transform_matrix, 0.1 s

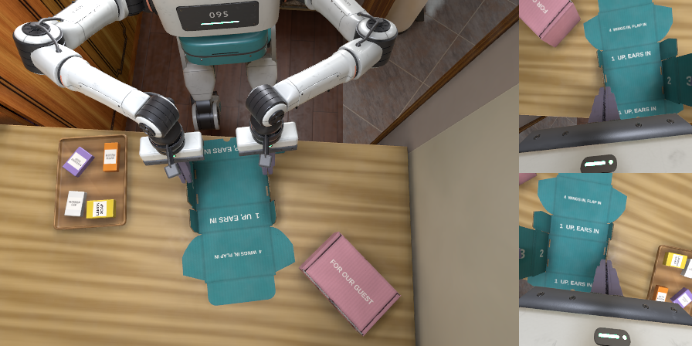R 541 -118 138, 24 -1 -97, 2 -100 1, 2. L 537 89 136, 24 1 -97, 2 -100 -1, 2. Base. Camera 735 45 983, -22 3 -98, 9 100 1
right matrix: 0.971 0.016 0.237 0.541 0.018 -1.000 -0.006 -0.118 0.237 0.010 -0.972 0.138; gripper: 0.002
left matrix: 0.971 0.024 0.239 0.537 0.022 -1.000 0.013 0.089 0.240 -0.008 -0.971 0.136; gripper: 0.002
base: 0.000 0.000 0.000

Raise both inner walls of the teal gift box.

right matrix: 0.971 0.016 0.238 0.542 0.016 -1.000 0.004 -0.111 0.238 -0.001 -0.971 0.130; gripper: 0.000
left matrix: 0.970 0.024 0.241 0.538 0.024 -1.000 0.002 0.083 0.241 0.004 -0.971 0.130; gripper: 0.000
